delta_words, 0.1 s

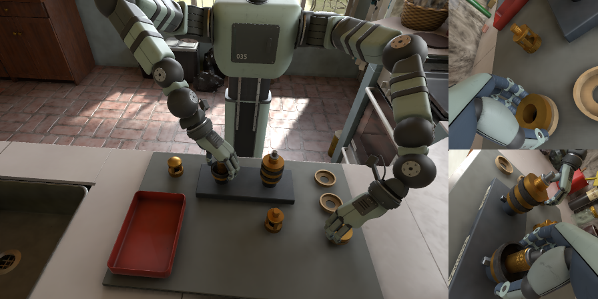R -1 531 493, 0 100 0, 87 0 -50, 57, tips 13 4 104, 17 74 105, 4 73 105, -10 74 102. L 279 569 340, -1 100 0, 94 1 35, 47, tips 13 -10 104, 18 -70 105, 3 -70 105, -11 -64 102. Base. Camera 610, 1 69 73, 100 -1 0

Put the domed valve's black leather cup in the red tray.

R down 1 away 1 tipaway 0 close 5t500502500i500498500m500498500r500496500 L up 1 away 1 tipaway 0 open 1t500501500i500499500m500499500r500500500
